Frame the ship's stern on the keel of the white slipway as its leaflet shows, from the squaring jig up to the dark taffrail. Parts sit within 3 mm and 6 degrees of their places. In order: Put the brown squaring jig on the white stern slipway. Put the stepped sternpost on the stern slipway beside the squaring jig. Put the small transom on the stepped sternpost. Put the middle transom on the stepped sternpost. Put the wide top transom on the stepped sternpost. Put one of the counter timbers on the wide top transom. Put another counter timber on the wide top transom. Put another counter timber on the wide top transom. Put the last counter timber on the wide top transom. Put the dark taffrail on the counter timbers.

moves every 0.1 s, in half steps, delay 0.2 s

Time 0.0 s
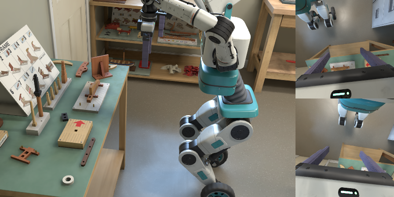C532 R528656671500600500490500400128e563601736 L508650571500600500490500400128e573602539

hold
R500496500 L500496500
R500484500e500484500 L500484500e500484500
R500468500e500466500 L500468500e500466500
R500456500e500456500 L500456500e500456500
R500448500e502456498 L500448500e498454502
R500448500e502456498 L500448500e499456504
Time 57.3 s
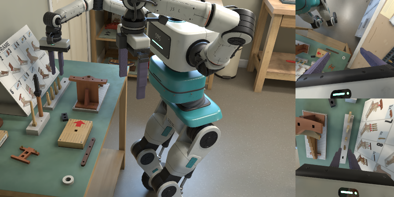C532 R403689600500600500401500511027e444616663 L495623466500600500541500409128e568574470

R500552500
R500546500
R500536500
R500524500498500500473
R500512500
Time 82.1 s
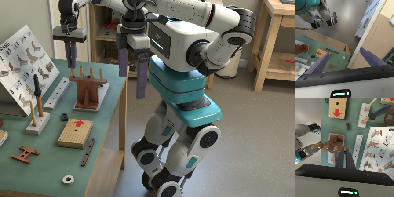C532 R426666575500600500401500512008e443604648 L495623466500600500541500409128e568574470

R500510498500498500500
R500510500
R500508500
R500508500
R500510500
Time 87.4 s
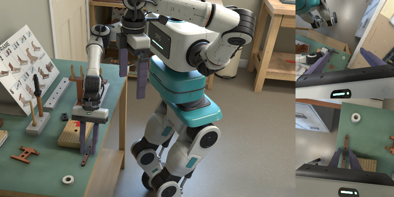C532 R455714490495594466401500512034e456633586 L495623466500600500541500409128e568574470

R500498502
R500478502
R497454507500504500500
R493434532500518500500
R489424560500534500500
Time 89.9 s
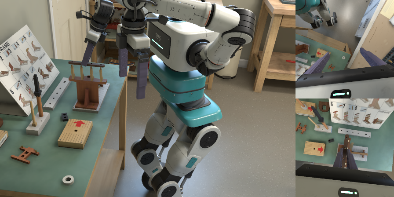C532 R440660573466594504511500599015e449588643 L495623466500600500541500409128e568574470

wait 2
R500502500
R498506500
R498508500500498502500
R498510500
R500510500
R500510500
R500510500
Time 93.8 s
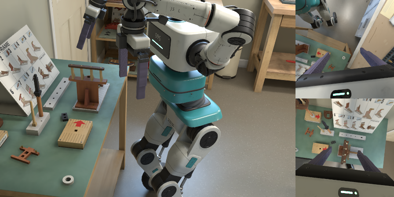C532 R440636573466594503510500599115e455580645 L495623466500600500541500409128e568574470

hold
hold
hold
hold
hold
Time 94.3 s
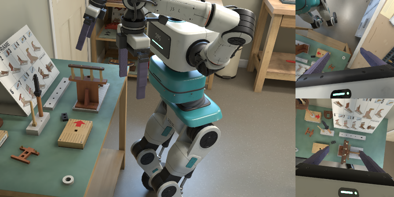C532 R440636573466594503510500599128e455580645 L495623466500600500541500409128e568574470

hold
hold
hold
hold
hold
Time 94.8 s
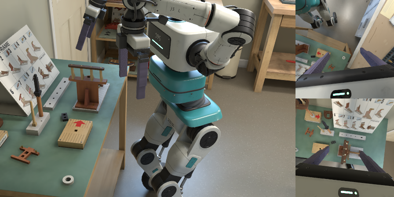C532 R440636573466594503510500599128e455580645 L495623466500600500541500409128e568574470

done
